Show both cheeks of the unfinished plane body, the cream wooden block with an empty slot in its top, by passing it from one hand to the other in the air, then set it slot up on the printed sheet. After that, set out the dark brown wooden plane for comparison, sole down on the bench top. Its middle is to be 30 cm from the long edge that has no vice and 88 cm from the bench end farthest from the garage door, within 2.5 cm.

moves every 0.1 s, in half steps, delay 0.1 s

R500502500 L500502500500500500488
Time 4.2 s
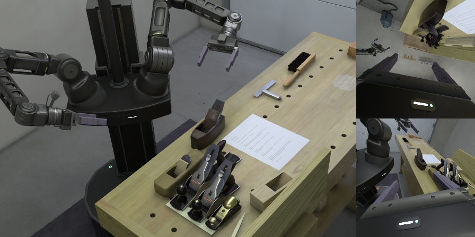C539 R406785606584543532550459424110e304742654 L513777669461524411592501460110e465742764

L505502486502502498500
L516502465505502492500
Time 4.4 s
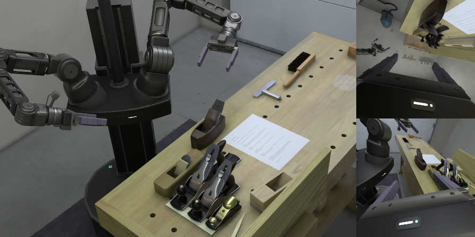C539 R406785606584543532550459424110e304742654 L513777668461525411592501460110e466741763

L528500440507504487500
L536500419511506483500
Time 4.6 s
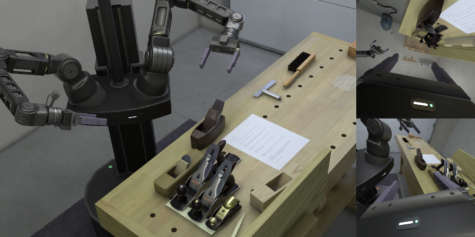C539 R406785606584543532550459424110e304742654 L515777664461528412591499459102e468740762

L542500409513506481500e575470456
L543500403513506479500e576470446
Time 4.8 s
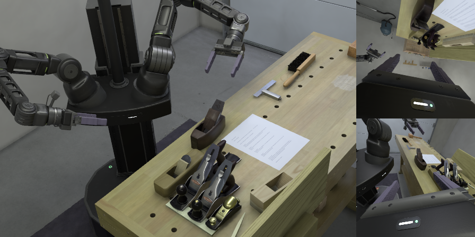C539 R406785606584543532550459424110e304742654 L520776654460535415590495456098e475737758

L545500402513506479500e571466435
L545500402513506479500e565464425
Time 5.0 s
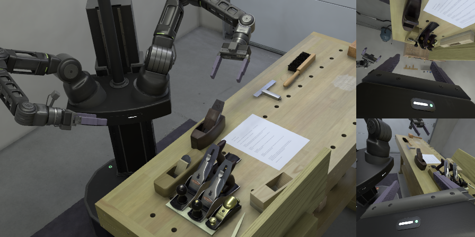C539 R406785606584543532550459424110e304742654 L525776643460542418588490453098e484734752

L545500402512506477500e558464416
L545502402512506477500e552466408
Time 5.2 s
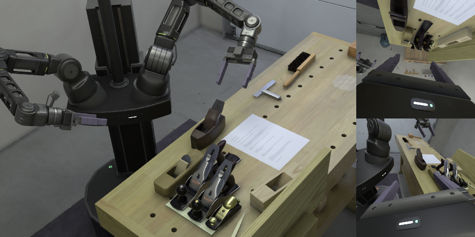C539 R406785606584543532550459424110e304742654 L531776629462551423584484448098e495728739

L545506402511506479500
L547508404511506479500
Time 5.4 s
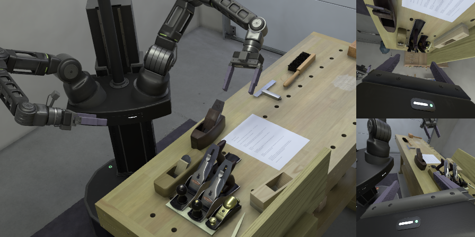C539 R406785606584543532550459424110e304742654 L536776618464557426581480445098e501724727

L546512410513506479500
L540514417511504481500
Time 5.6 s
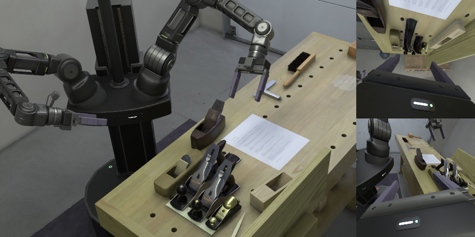C539 R406785606584543532550459424110e304742654 L539777611465561429579478442098e503723721

L538516421509504481500e544522437
L541522423509504479500e563550451
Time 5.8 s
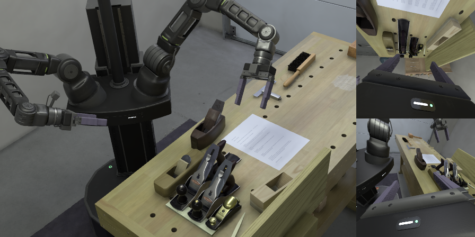C539 R406785606584543532550459424110e304742654 L544779599469568433575474439098e510725707

L544532421511504481500e562558439
L544544417513504481500e550556418
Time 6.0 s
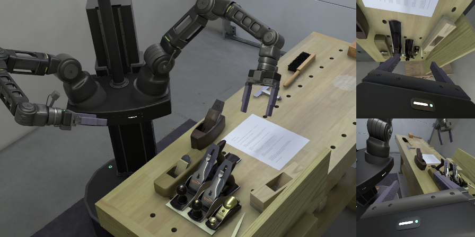C539 R406785606584543532550459424110e304742654 L549782590472572437571472436098e517731700

L542552415511504479500
L540562419511504481500
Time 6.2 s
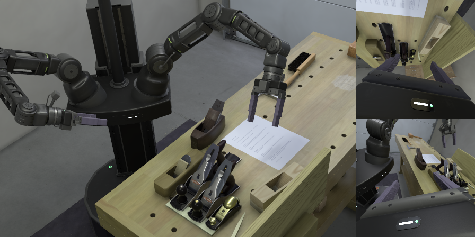C539 R406785606584543532550459424110e304742654 L553786583475576440568470434098e520735695

L539570425511504481500
L535578431509504483500
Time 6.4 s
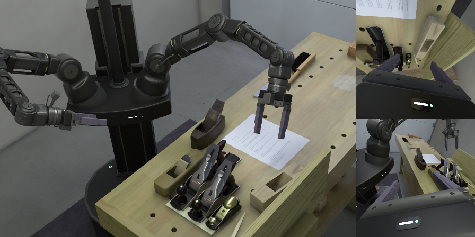C539 R406785606584543532550459424110e304742654 L557793574478579443565469431098e523741684

L532584438509504483500
L524582450507504485500
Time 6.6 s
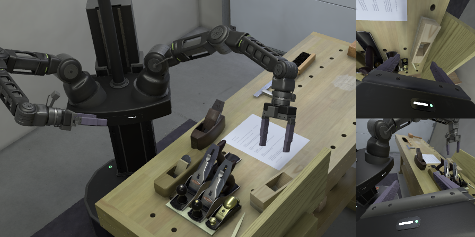C539 R406785606584543532550459424110e304742654 L561801566482582446562467428098e524749674

L519574463505502490500
L514560477503500492500
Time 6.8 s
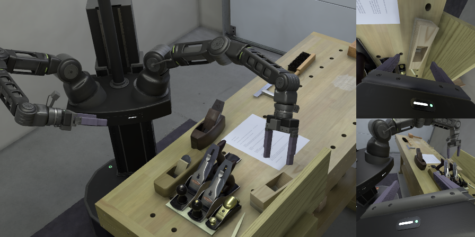C539 R406785606584543532550459424110e304742654 L564812560485585449559466426098e523759662

L509544485e498536474
L506524494502500498500e497528484
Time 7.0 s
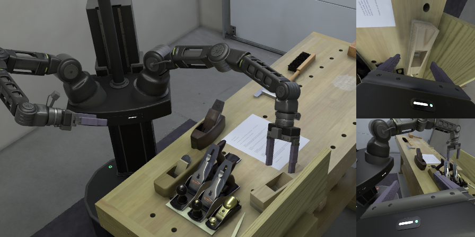C539 R406785606584543532550459424110e304742654 L565817558487585450558466426098e522762659

hold
hold
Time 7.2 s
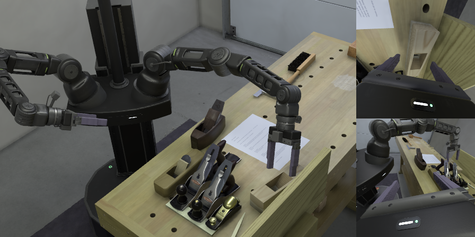C539 R406785606584543532550459424110e304742654 L565818557486586450558466426098e522764658

hold
hold
hold
